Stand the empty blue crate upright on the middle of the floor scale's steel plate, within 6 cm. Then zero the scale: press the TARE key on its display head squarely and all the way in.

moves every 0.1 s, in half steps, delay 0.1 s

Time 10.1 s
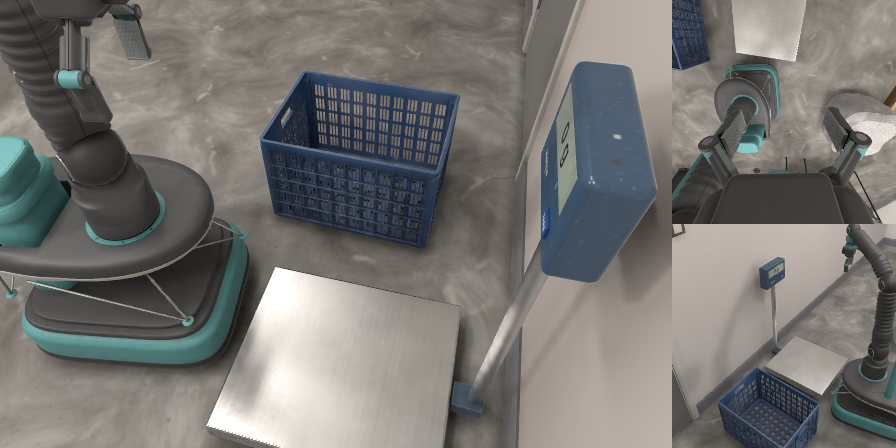C549 R444566355500600500491500400096e384548419

hold
R502504505
R506512513
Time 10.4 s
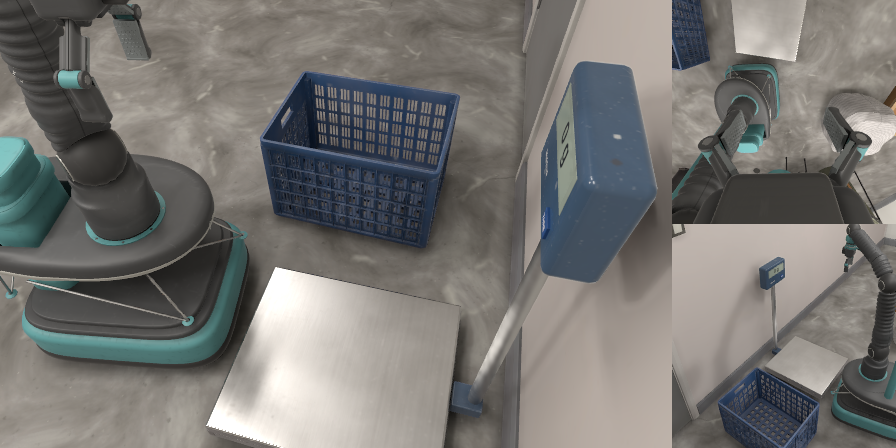C549 R444567355500600500491500400096e384548419

R511526528500502500500
R518540545
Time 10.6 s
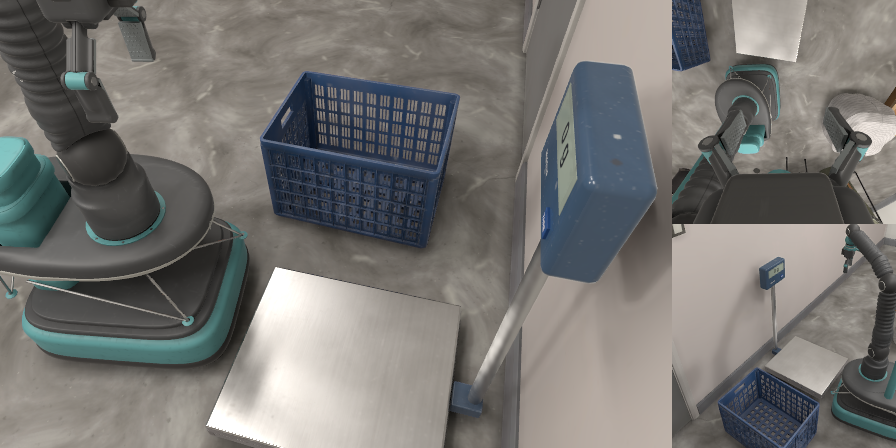C549 R445568357500600500491500400096e384548420

R525556560500502500500
R531566573500504500496
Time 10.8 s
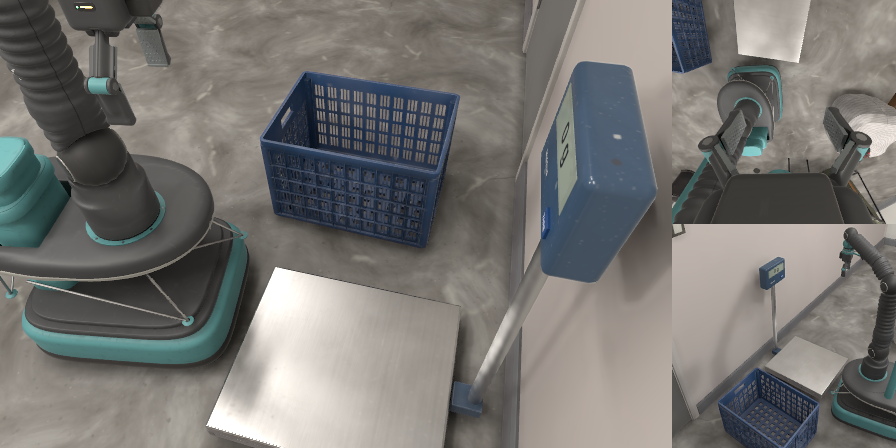C549 R447572361500600500491500400096e381548423

R533572578
R532574580501504498495
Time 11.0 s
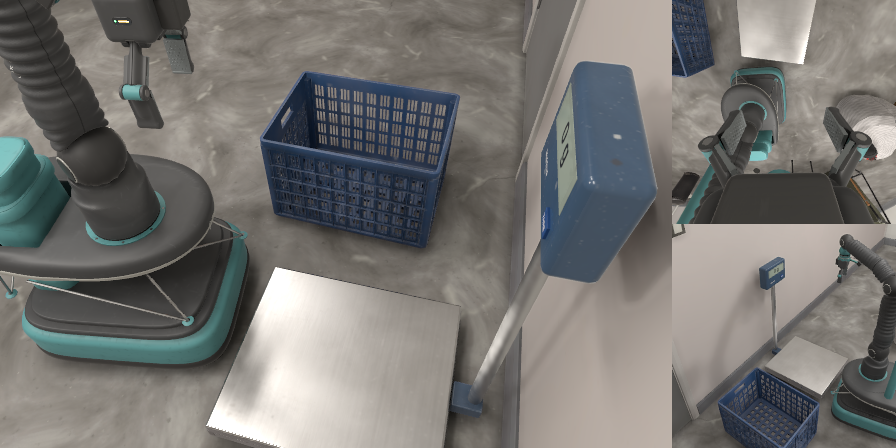C549 R451581371499600500489500401096e378547427

R532574580501504498500
R533574583501504498500
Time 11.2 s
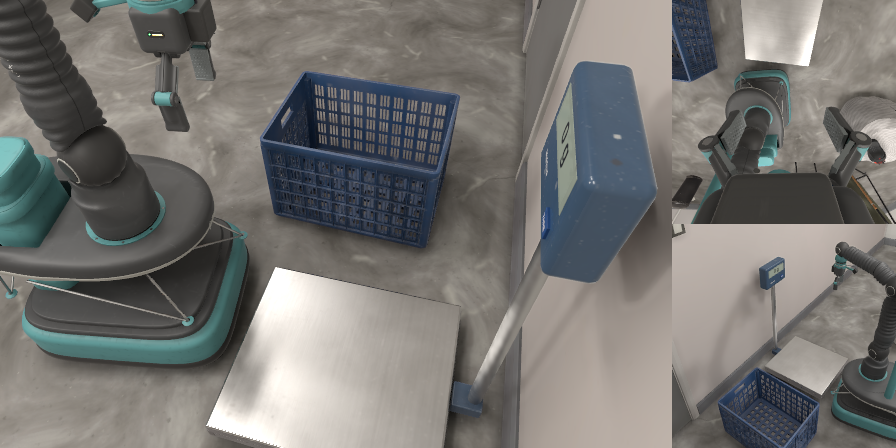C549 R454589379500600499488499401094e374547429

R534574581
R534574581503504499497
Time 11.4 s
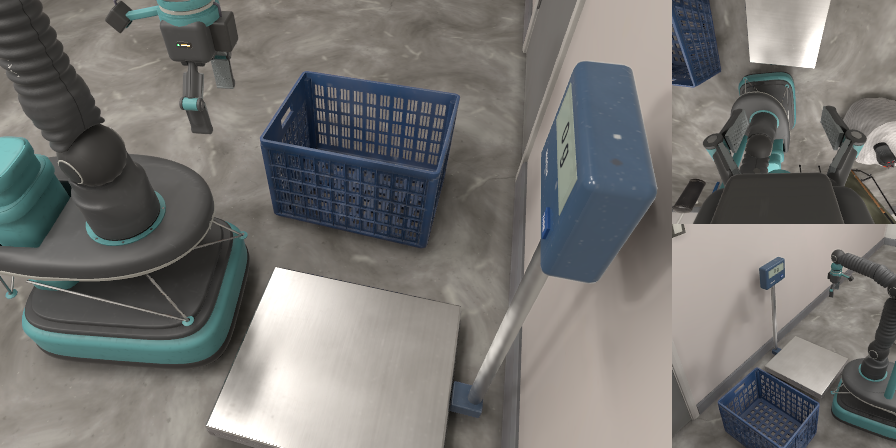C549 R457597388500600499486499401091e372547431

R534576581
R534576581502504501500
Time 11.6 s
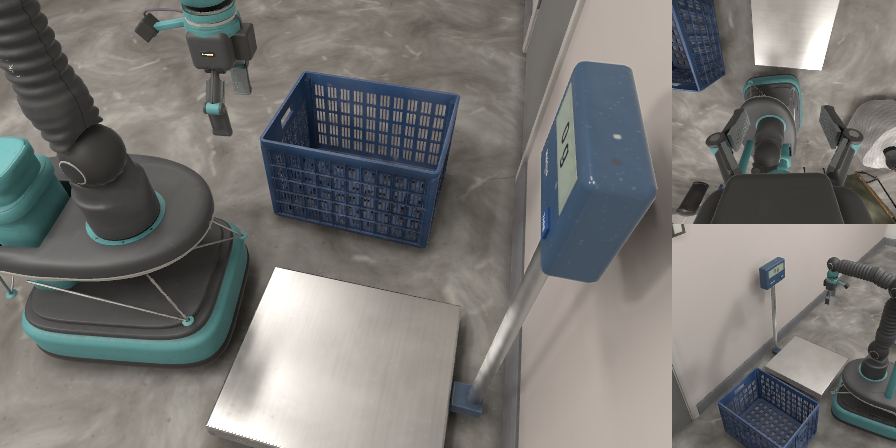C549 R461605396500600500485500401088e371547431

R534574581500504500500
R534574581501504498497
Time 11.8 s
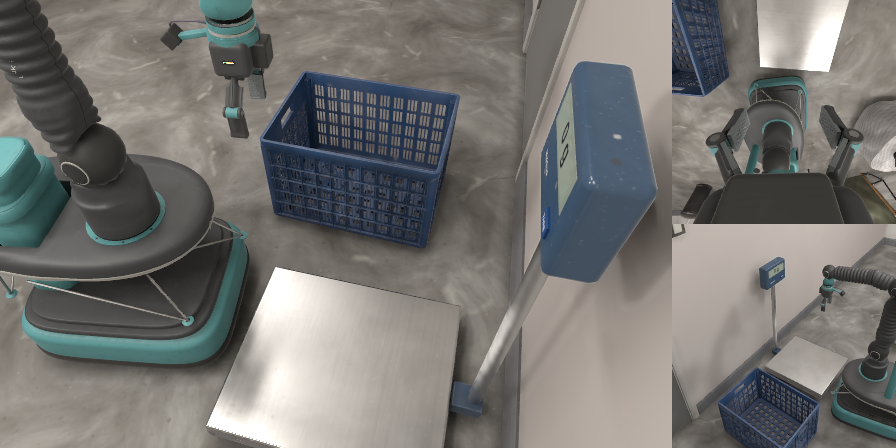C549 R464613405499600499484499401088e371547430

R534574581501504498500
R534576581503504499500
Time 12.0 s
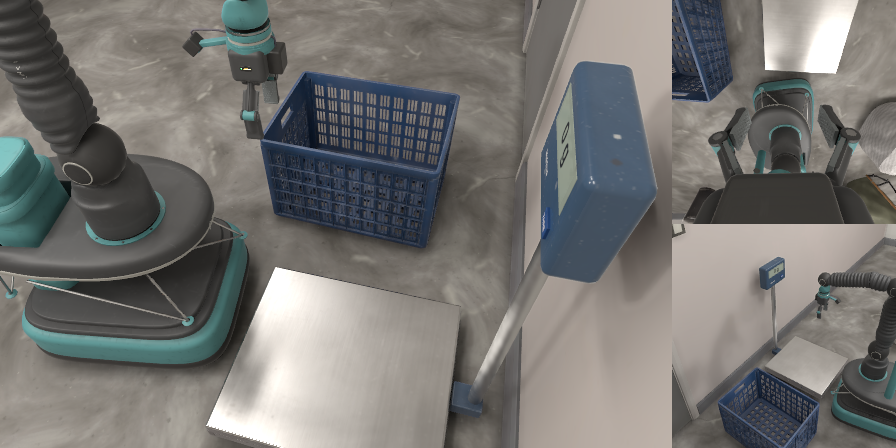C549 R468621414500600499482499402085e373547429

R534576581503504499500
R535574579503504499496
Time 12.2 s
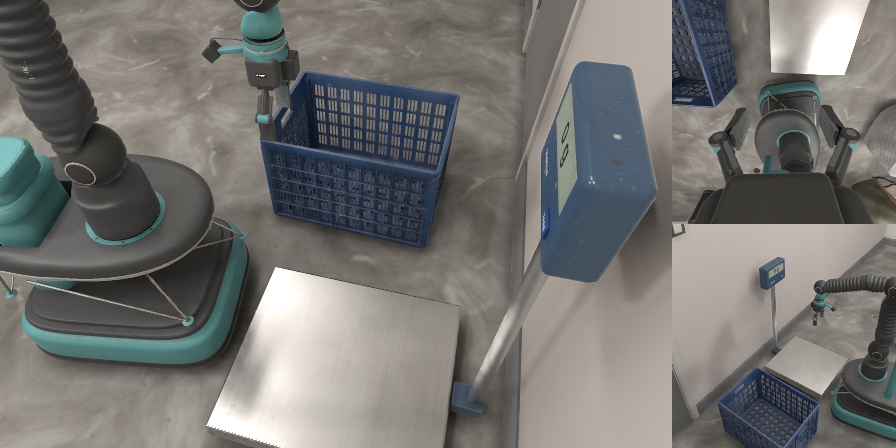C549 R471629422500600499481499402085e377547429

R537574580
R536574582501504498500
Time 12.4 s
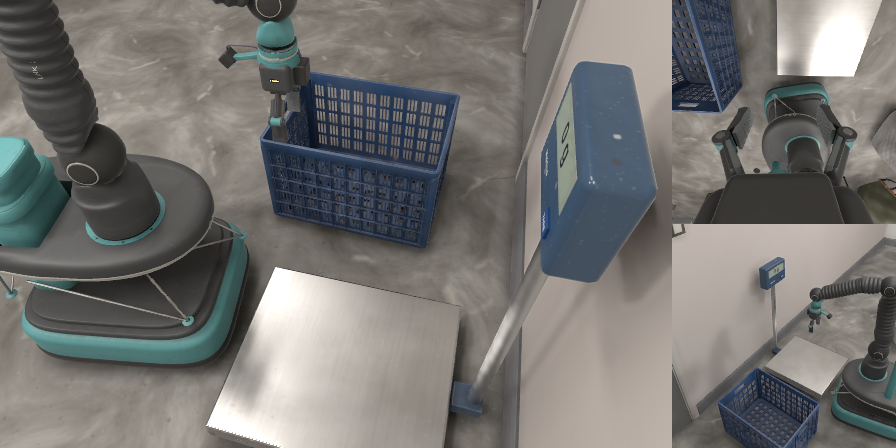C549 R475637430500600500479499402081e382548429

R536576582
R536576582503504499496
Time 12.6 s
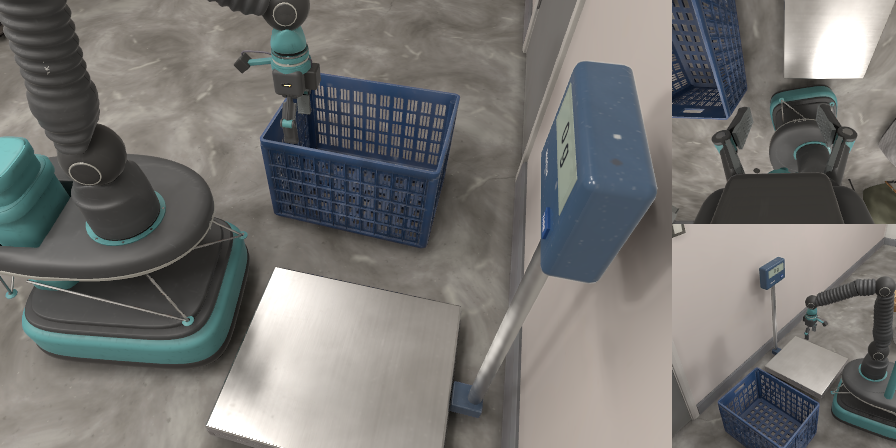C549 R478645439500600499478499402081e388548430

R536576582502504501500
R536574582503504499500
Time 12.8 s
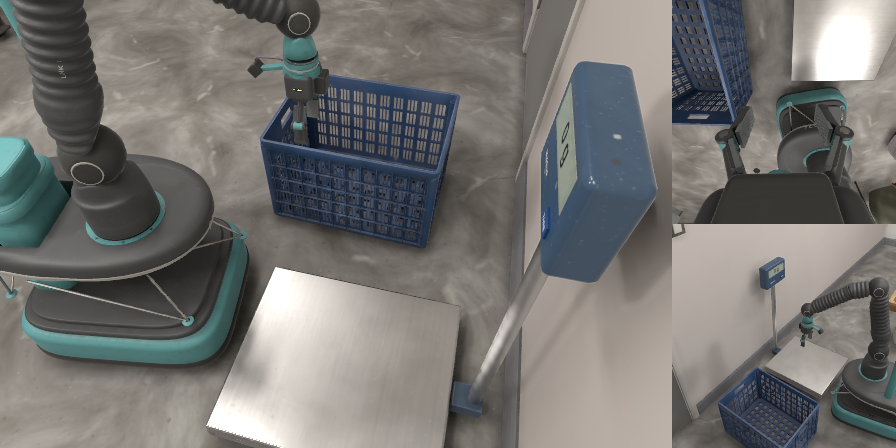C549 R482653448500600500477499403077e396549432

R537576580501504498500
R537576580501504498496
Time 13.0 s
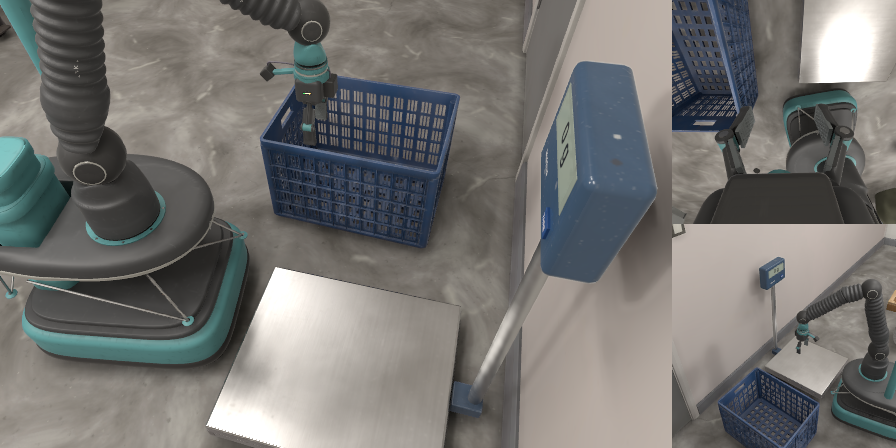C549 R485661456500600500475500403077e404552436

R537578580
R535578579503504499500
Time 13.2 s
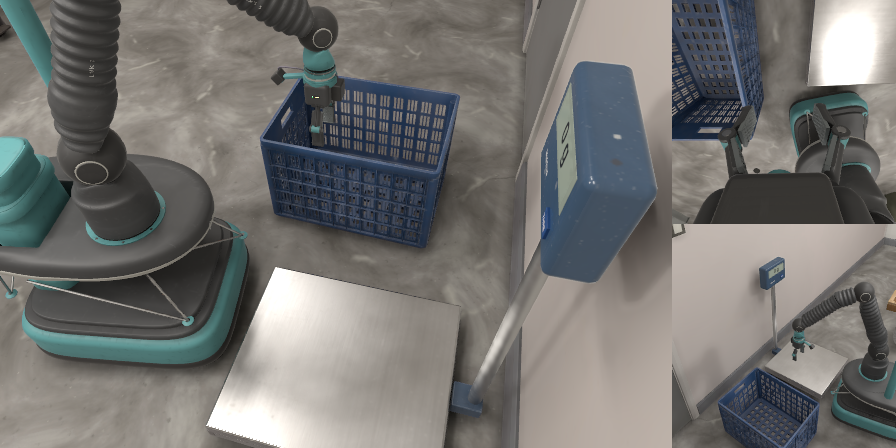C549 R489669465500600499474499403073e411554440

R534582576
R534582574503504499500
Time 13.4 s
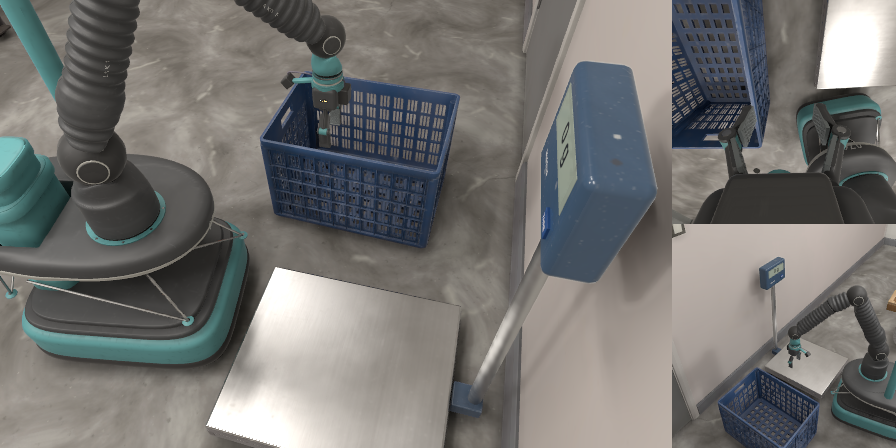C549 R492677473500600499473499404073e419558445

R533578567501504498500
R528570557500504500500
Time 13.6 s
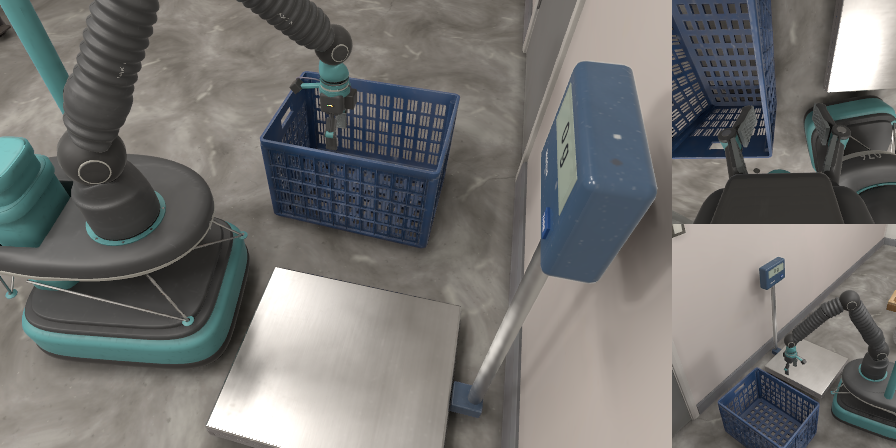C549 R495686481500600500472499404073e426563450

R520554544502504501500
R514536526
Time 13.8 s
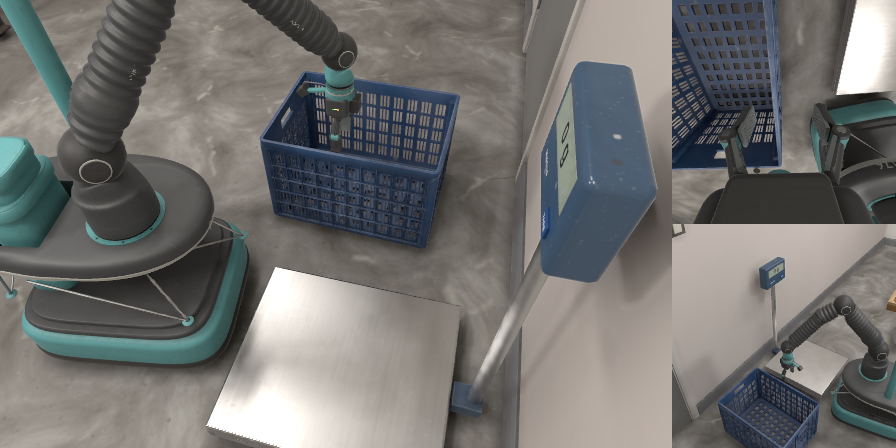C549 R497691485500600499471499404073e432568455

R508518514
R502508505501500498500
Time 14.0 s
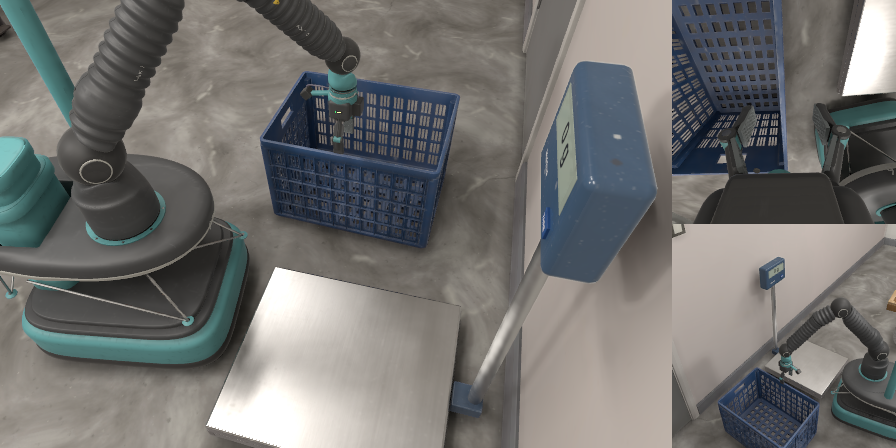C549 R499696489499600500470500405073e435571458

hold
hold
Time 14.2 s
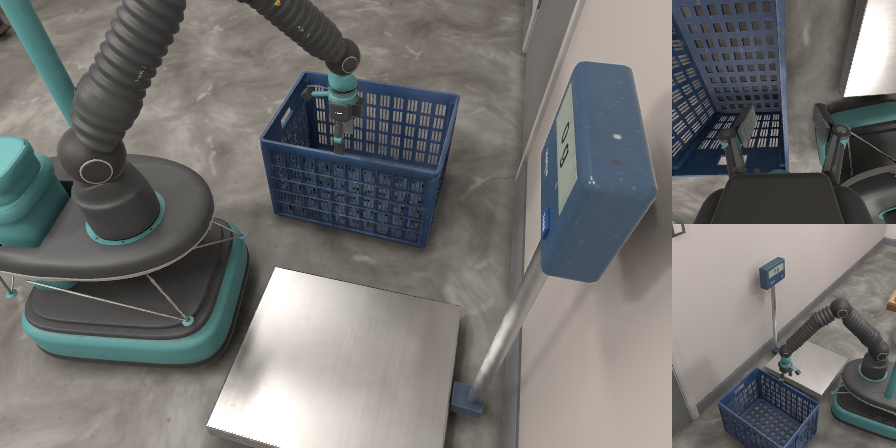C549 R499696489500600500470500405073e436572458

R501502498500500500497
R501510498
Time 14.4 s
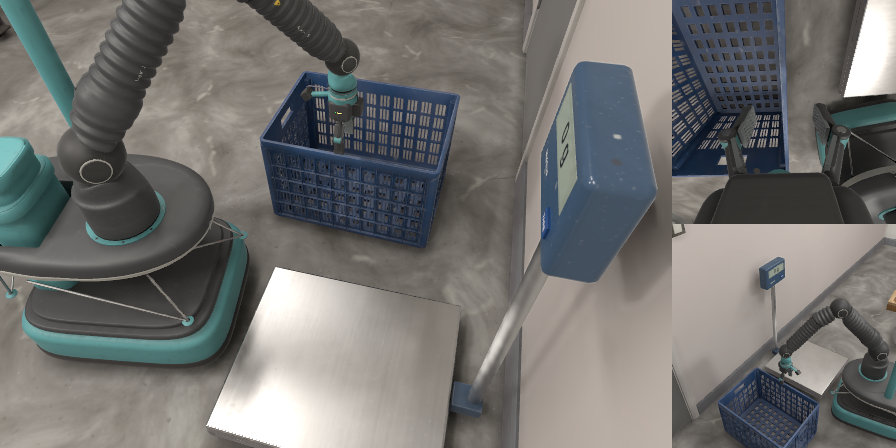C549 R499696489500600500470500405073e436572458

R500524500500500500491
R500550500
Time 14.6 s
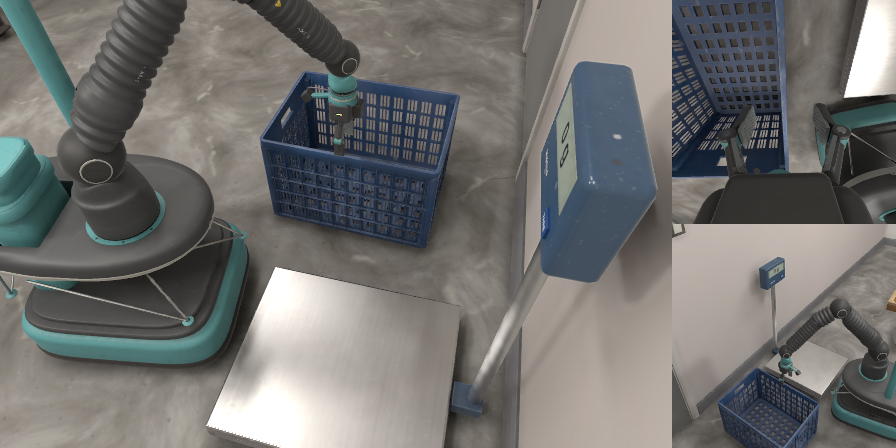C549 R499698489500600500470500405073e436572459

R501572498500500500481
R501586498
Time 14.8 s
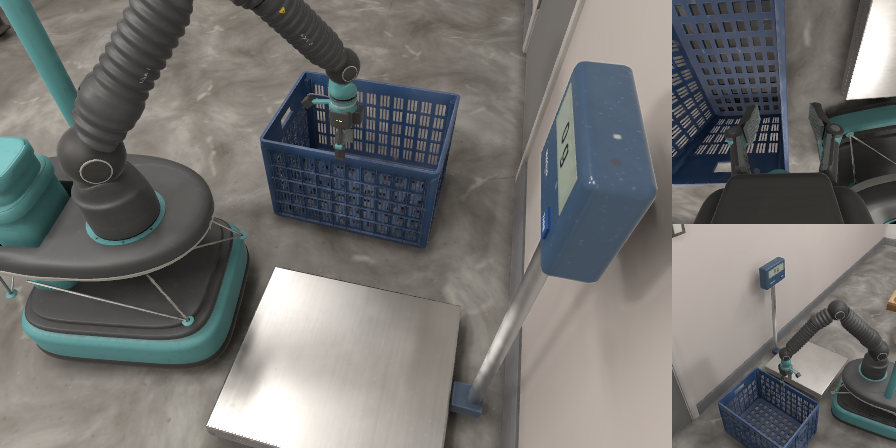C549 R499704489500600500470500405062e438575460

R500588500500500500489
R500578500
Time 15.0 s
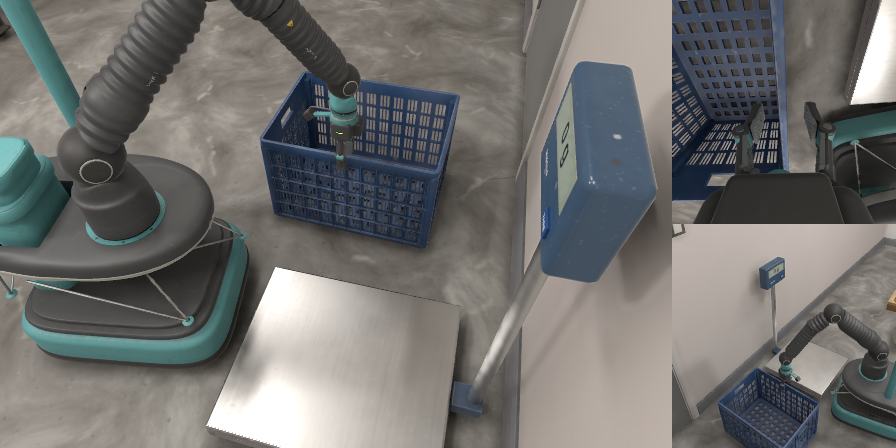C549 R499713489500600500469500405050e443579462

R500564500501500498460
R500542500501500498460
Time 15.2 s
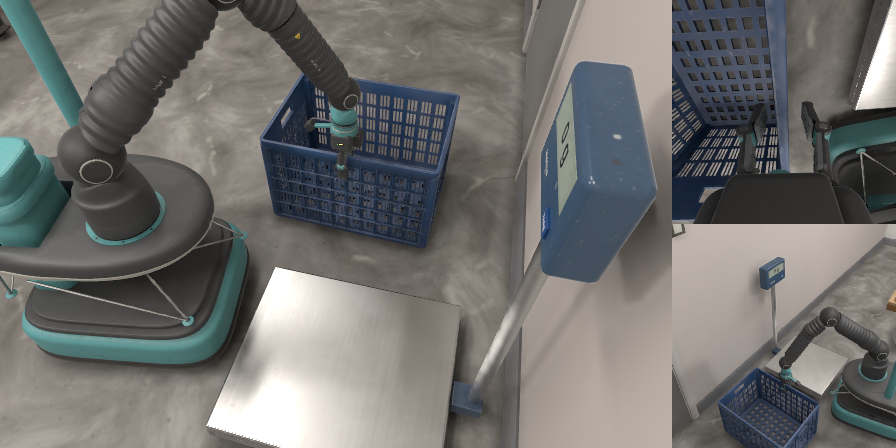C549 R499721489500600500469500405043e447584464

R500524500500500500463
R500508500
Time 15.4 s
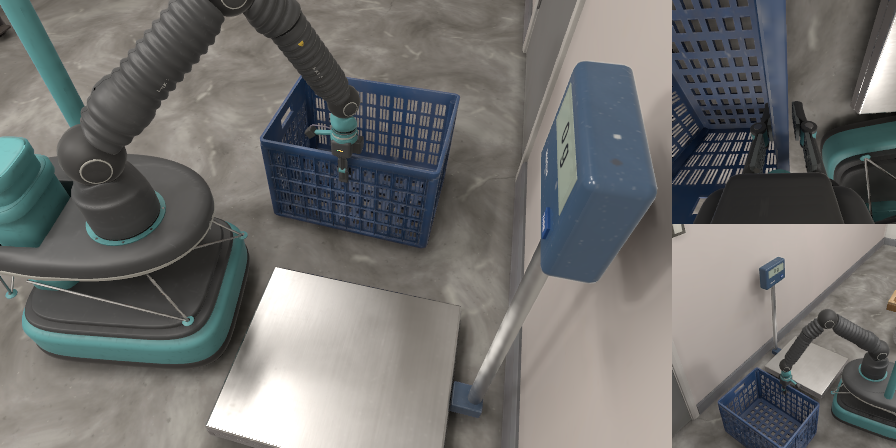C549 R499725489500600500469500405012e449588465

hold
R499506497
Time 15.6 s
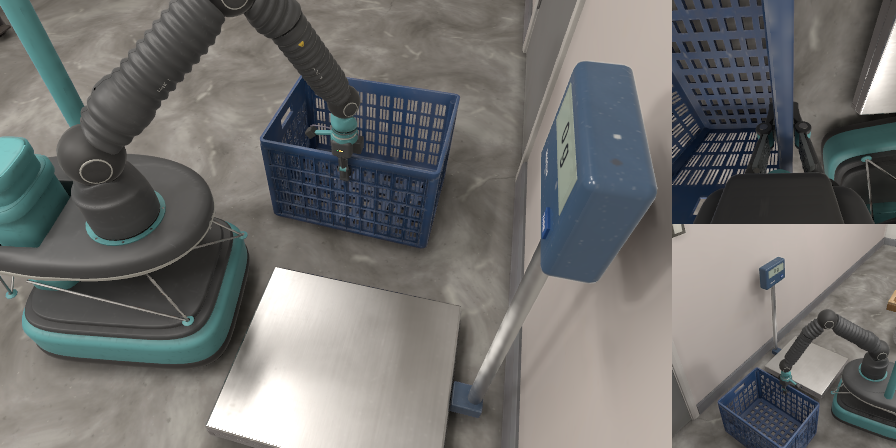C549 R499725489500600500470500405010e450588465

hold
R499504497
R499494497497500501500
R499480497495500502500
R499450497490500503500
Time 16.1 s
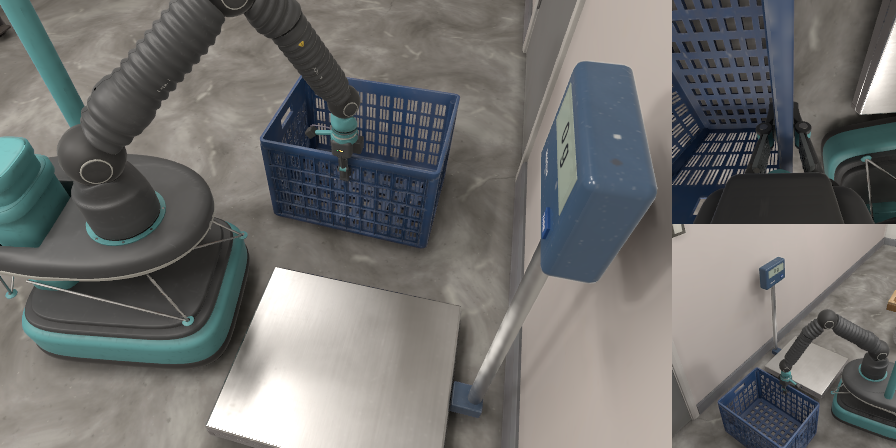C549 R499725489500600500470500405010e449588465

R500416496487500506500
R502390494483500505500
